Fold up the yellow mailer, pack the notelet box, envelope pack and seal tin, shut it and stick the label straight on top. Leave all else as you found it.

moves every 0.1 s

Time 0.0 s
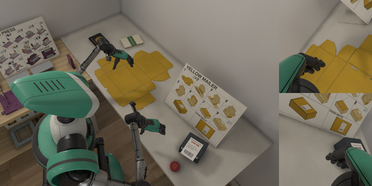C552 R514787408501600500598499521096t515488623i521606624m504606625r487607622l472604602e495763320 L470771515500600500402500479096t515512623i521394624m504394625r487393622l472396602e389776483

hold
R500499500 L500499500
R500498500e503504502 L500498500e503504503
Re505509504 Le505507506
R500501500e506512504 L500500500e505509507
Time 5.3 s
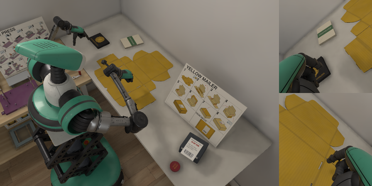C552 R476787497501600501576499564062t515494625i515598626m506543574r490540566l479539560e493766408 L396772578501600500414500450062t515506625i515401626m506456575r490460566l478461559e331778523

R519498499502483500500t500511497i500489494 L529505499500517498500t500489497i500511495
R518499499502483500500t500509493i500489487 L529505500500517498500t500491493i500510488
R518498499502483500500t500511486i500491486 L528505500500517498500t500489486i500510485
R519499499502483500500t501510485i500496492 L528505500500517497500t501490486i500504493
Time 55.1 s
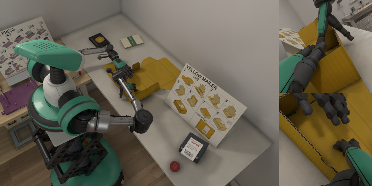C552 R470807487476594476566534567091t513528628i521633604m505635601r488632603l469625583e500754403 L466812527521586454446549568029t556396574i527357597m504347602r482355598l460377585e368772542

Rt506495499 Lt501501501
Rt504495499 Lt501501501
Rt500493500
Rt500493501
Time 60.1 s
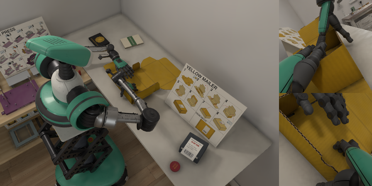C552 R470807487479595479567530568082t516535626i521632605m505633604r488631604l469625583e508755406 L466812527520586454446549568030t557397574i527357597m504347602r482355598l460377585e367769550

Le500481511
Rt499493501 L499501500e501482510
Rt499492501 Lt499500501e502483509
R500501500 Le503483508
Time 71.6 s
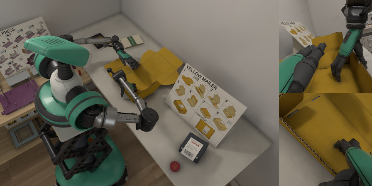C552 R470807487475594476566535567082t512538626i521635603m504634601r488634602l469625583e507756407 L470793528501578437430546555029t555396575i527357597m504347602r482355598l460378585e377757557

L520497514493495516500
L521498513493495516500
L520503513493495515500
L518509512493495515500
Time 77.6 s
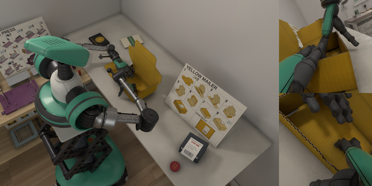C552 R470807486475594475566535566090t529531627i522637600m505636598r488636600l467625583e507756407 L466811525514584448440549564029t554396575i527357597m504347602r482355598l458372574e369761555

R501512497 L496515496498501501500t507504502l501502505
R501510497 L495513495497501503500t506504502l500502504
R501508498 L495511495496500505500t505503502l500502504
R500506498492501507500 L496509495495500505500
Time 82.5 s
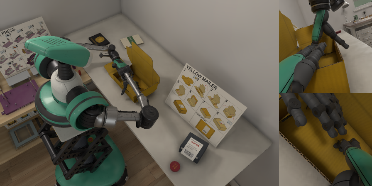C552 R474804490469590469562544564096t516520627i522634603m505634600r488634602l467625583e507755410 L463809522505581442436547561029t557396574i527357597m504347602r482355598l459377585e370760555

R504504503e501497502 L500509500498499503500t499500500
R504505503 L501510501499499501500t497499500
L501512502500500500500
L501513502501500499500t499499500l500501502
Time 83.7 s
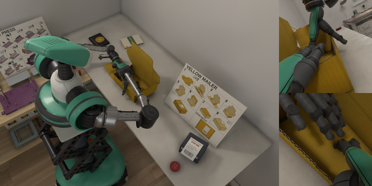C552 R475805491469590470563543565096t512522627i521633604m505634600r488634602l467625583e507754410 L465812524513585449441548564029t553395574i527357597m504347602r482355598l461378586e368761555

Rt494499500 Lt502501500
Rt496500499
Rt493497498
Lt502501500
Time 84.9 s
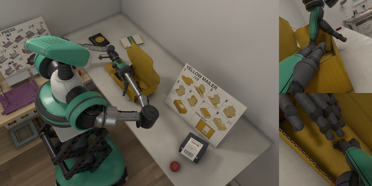C552 R475805491469590470563543565096t503516626i522633604m505634600r488634602l467625583e507754410 L465812524513585449441548564030t556397574i527357597m504347602r482355598l460378586e368761555

hold
hold
hold
R501488495500498499500t505477497i500493506m499493510r499493505l503497503
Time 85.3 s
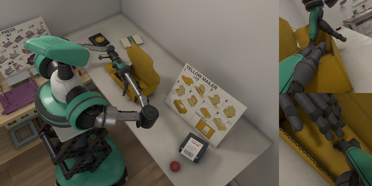C552 R475804490470590470563543565096t503515626i522633603m505634601r488634602l467625583e507754410 L465812524514585449441549564029t557396574i527357597m504347602r482355598l460377585e368761555

R501472489503496496500t512462491i500488511m499487515r499488510l504493508
R500463487506495495500t511471494i500486512m499485515r499487511l504491510
R500464487507494495500i500488509m500489509r500489509
R503469487507492495500i500487509m500489508r500488508l501491508
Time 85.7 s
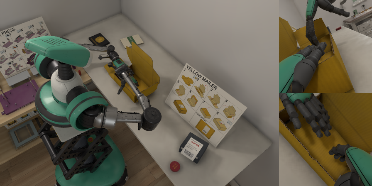C552 R475789485480595477560531574096t515482620i521617618m504618618r487618615l472616594e510749404 L465812524514585449441549564029t557396574i527357597m504347602r482355598l460377585e368761555

R506473486507491495500t500501500i500488507m500488507r500487508l500489509 Ll500501502
R509478485508489496500t500502501i500494503m500493504r500494503l500490507
R512482485509487496500t500505503i500495503m500495503r500495502l500496503
R514485485510487496500t500501501i500499501m500499500r500498501l500498501 Lt500500501
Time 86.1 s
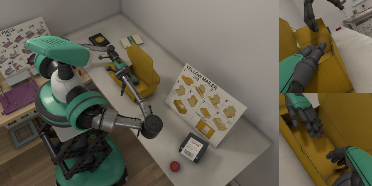C552 R479780478490599487548516586096t515485622i521607623m504608625r487608621l472606601e510745390 L465812524514585449441549565029t557396574i527357597m504347602r482355598l460377585e368761555

R515486486510487496500t500508501i499491503m500494501e494488453
R519486490510486496500t500502501i500499501m500498501 Lt500501501
R523486493510486496500t500508503i500498501m500499501 L498512500497500503500t501501500
R523488492509486497500t500499500i500503499m500501500l500499501 Lt499500500l499501500
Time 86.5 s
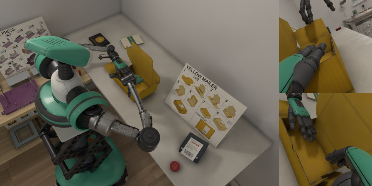C552 R488774474498600501529499596096t515491624i521604625m504606625r487607622l472604602e506740371 L465812524514585449441549565030t556397575i527357597m504347602r482355598l460377585e368761555

R521490488509486497500m500501500 Ll499501501
R518493484509486497500l500501500 Lt501500500l499501500
R515496482509485498500 Lt501500500
R514500484508484498500 Lt500499500l499500499
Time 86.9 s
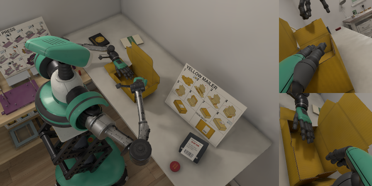C552 R494771467501599514507486599096t515488623i521605624m504606625r487607622l472604603e497735354 L465812523514585449442549565029t556396575i527357597m504347602r482355598l460379587e368761555

R517503487507484498500 Ll499500498
R522505490507485498500 Lt500500499l499499498
R525506492507484499500 Lt495498500l499499497
R526506493507484499500 Lt493497500l499498496
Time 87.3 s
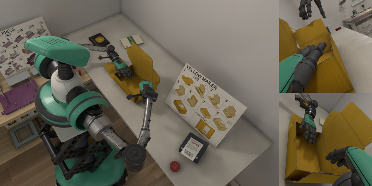C552 R503772462499597525483475595096t515488623i521605624m504607625r487607622l472604603e491732347 L465812523514585449442549565029t555395574i527357597m504347602r482355598l460378587e368761555

R526506493507484498500 Lt498499501l499498495
R526506493507484498500 Lt499500500l499497494
R526506493507484498500 Ll499497494
R526507493507484498500 Lt497499500l499497494
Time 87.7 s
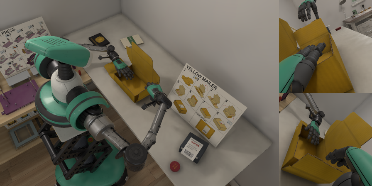C552 R514774459495594535461466586096t515488623i521605624m504607625r487607622l472604603e492734348 L465812524514585449442549565028t554395574i527357597m504347602r482355598l460375583e368761555

R525507494507484498500 Lt498500501l499498494
R523510495507485499500 Lt501501500l499498494
R520515495507487500500 Lt505503500l499498495
R514525496506490501500 Lt506503500l499500499
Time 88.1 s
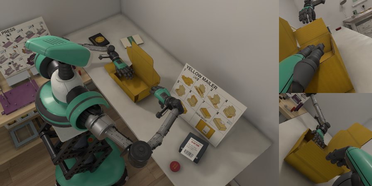C552 R523779456488589543444458571096t515488623i521605624m504607625r487607622l472604603e496739353 L465812524513585448441548564029t553396574i527357597m504347602r482355598l459372575e368761555

R509534498506493502500e506512511 Ll500502502
R504543500506496503500 Lt507503501l500503503
R501544501506499504500 Lt503501501l500502503
R499530501 Lt506503501l500501504
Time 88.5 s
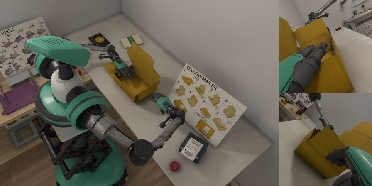C552 R524796456481584550443449564096t515488623i521605624m504606625r487607622l472604603e498746358 L465812524513585448441548564031t558398574i527357597m504347602r482355598l460374578e368761555

Lt501501500l500502504
Lt501500500l500502504
R501500501500500500500 Lt499499500
Ll499502503
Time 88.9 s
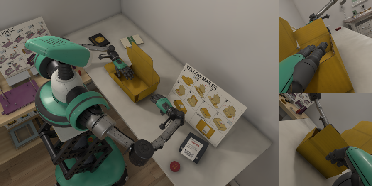C552 R524797456481584551443449564096t515488623i521605624m504607625r487607622l472604603e498747358 L465812524513585448441548565030t559397574i527357597m504347602r482355598l460375582e368761555

Lt496499500
Lt497499500l499503504
Lt498499500
R501500502 Lt498499500
Lt499500500l500502502
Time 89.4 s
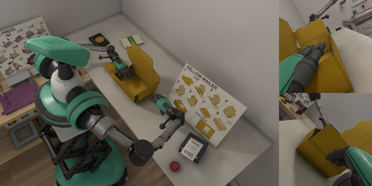C552 R524797456481584551443449564096t515488623i521605624m504607625r487607622l472604603e498747358 L465812524514585449441549565028t554395574i527357597m504347602r482355598l460377584e368761555

R501501502
Ll500502502
Lt502500500l500502503
Lt502500501
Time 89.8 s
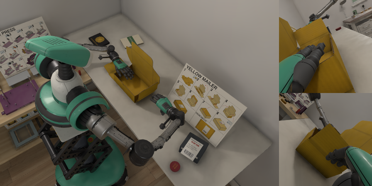C552 R524797456481584551443449564096t515488623i521605624m504607625r487607622l472604603e498747359 L465812524514585449441549565029t555396574i527357597m504347602r482355598l460378586e368761555

Lt500500501l500501502
Ri501500500r500492501l500499500 Lt501501501l500500501
Ri502500500m501500500r500462496l502480507 Lt496498500
Rm502500500r502438471l505450498 L499512500t497499500l500502502
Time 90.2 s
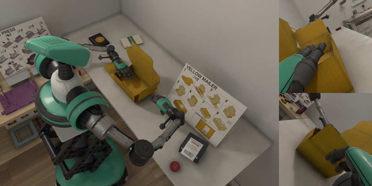C552 R524797456481584551443449564096t515488623i522605624m504607625r487578620l474588610e498747359 L465812524514585449442549565029t556396574i527357597m504347602r482355598l461377585e368761555

Ri502501500m502500500r503449450l507441470 Lt498499500l500504504
Rr502477453l504463451 Lt498500500l499501500
Rr501496475l501491462 Lt500501500
Rr500500492l500501486 Lt497499500l498498496
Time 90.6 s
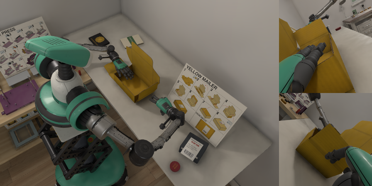C552 R524797456481584551443449564096t515488623i524606624m506607625r490540568l478539563e498747359 L465812524515585449442549565028t554395574i527357597m504347602r482355598l461379588e368761555

Lt499500500l499498496
Rr500500499l501500498 Ll499498496
Lt502501500l499498496
Ll499499496
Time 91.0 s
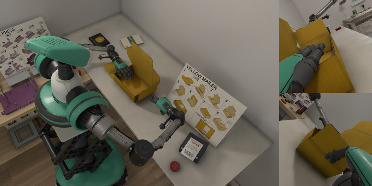C552 R524797456481584551443449564096t515488623i524606624m506607625r490540566l479539561e498747359 L465812524514585449441549565029t554396574i527357597m504347602r482355598l460378586e368761555

Rl500500499 Ll499499496
Ll499501499
Ll499500499
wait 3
Ll500501501
Ll500501502
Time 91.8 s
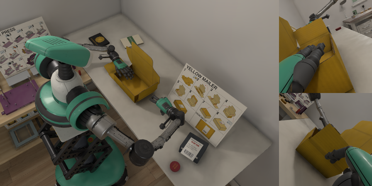C552 R524797456481584551443449564096t515488623i524606624m506607625r490540566l479539560e498747359 L465812524513585448441548565029t553395574i527357597m504347602r482355598l460377583e368761555

hold
Ll499501502
Ll499501502
Ll499501502
Lt502501501l499502503
hold
Lt502501500l500502503
Lt503501500
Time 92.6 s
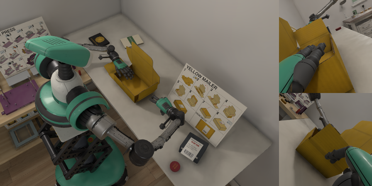C552 R524797456481584551443449564096t515488623i524606624m506607625r490540566l479539560e498747359 L465812524514585449441549565029t555396574i527357597m504347602r482355598l460377585e368761555

hold
hold
Lt501501500
hold
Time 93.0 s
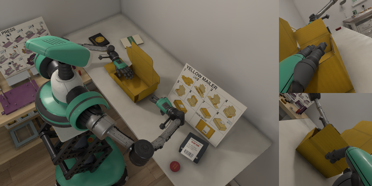C552 R524797456481584551443449564096t515488623i524606624m506607625r490540566l479539560e498747359 L465812524514585449441549565030t557397574i527357597m504347602r482355598l460378586e368761555

Ll499501501
Lt501500500
Lt503501500
Lt499500500
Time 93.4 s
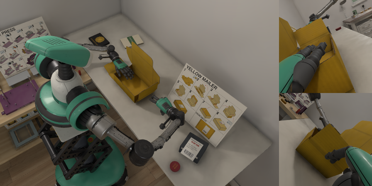C552 R524797456481584551443449564096t515488623i524606624m506607625r490540566l479539560e498747359 L465812524514585449441549565030t558397574i527357597m504347602r482355598l460378586e368761555

hold
Ll499500500
Lt499499500
Lt498499500
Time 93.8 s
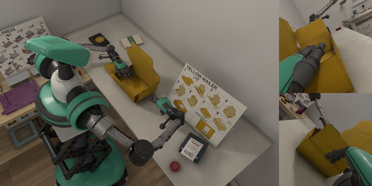C552 R524797456481584551443449564096t515488623i524606624m506607625r490540566l479539560e498747359 L465812524514585449441549565029t555396574i527357597m504347602r482355598l460377585e368761555

Lt497499500
Lt499500500
Lt499500500
Lt499499500l500501502
hold
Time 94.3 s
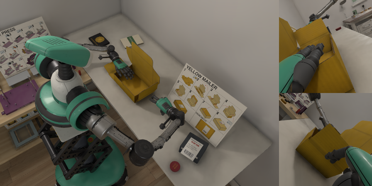C552 R524797456481584551443449564096t515488623i524606624m506607625r490540566l479539560e498747359 L465812524514585449441549565027t551394574i527357597m504347602r482355598l460376584e368761555

Lt500501500l500502502
Lt499500500l500503503
Lt502501500
Lt504502500l500501501
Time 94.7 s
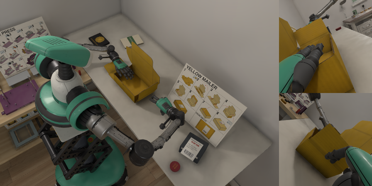C552 R524797456481584551443449564096t515488623i524606624m506607625r490540566l479539560e498747359 L465812524514585449441549565027t551394574i527357597m504347602r482355598l460378586e368761555

Lt503502501l499500500
hold
hold
Lt501500500
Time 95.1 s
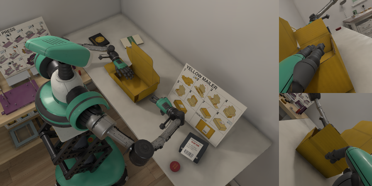C552 R524797456481584551443449564096t515488623i524606624m506607625r490540566l479539560e498747359 L465812524514585449441549565029t553396574i527357597m504347602r482355598l460377585e368761555

hold
Lt499500500l499501500
Lt498500500
Lt499500500
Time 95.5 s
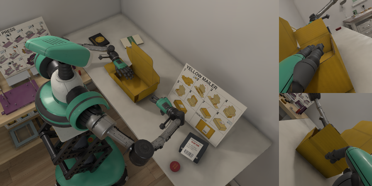C552 R524797456481584551443449564096t515488623i524606624m506607625r490540566l479539560e498747359 L465812524513585449441549564028t550395574i527357597m504347602r482355598l460378585e368761555

Ll500501501
R500500504t500510502i500496501m500496500 Lt502501500
R495497511501499501500t500511502i500495501m500495500 Lt501500500
R489495518502499502500t500509501i500495501m500495500 Ll499500501
R487494521503499502500t500505500i500494500m500495500 Lt502501501
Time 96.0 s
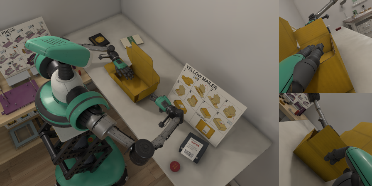C552 R522796460480583552443447562088t515498625i524601625m506602625r490540566l479539560e499748360 L465812524513585449441548565028t551395574i527357597m504347602r482355598l460377585e368761555

R487494522503499502500t500504500i500495500m500495500 Lt500500501l499501502
R485493525504499503500t500506500i500495500m500495500 Ll499501502
R481492528504499504500t500506500i500495500m500495500
R479492531505499504500t500506500i500495500m500495500 Lt499500500
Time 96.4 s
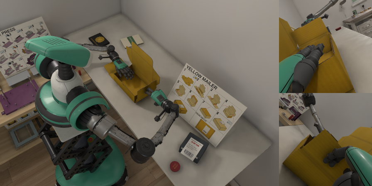C552 R515793470476579556444441559074t515505624i524593625m506595625r490540566l479539560e500751363 L465812524514585449441549565028t551395574i527357597m504347602r482355598l460376584e368761555

R477493531505499504500t500505500i500495500m500495500e500518513 Ll500503503
R478496528505499504500t500504500i500495500m500495500e496523512 Ll500504504
R479500523504499503500t500504500i500495500m500495500e495521510 Ll500502502
R480503518502500501500t500504500i500495500m500495500e496514506 Lt500499500l499500499
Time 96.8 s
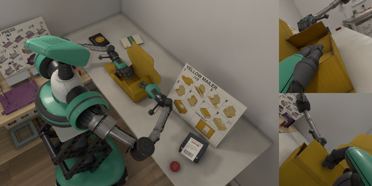C552 R505790482470574561446434553061t515510624i523584625m506588625r490540566l479539560e499759369 L465812524514585449441549565027t550394574i527357597m504347602r482355598l460379587e368761555

R483505514499501499500t500504500i500495500m500495500 Ll499499499
R489505510494502495500t500504500i501495500m500495500 Ll500499499
R495505508490502492500t500504500i501495500m500495500 Lt500501500
R498505505488502492500i500495500m500495500 Lt499500500l500501501
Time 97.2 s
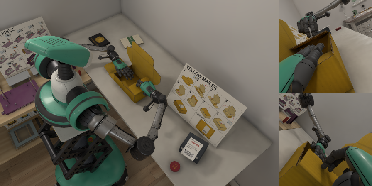C552 R500792486476579556444442559051t515514624i524578625m506582625r490540566l479539560e500759370 L465812524514585449441549565027t551394574i527357597m504347602r482355598l460376584e368761555

R499505504488502492500t500499500i500495500m500495500 Lt502501500
R500506504488502491500t500498500i500495500m500495500 Lt502501500
R500506505488503491500i500501500m500495500 Ll500501502
R500506504488503491500i500501500m501495500
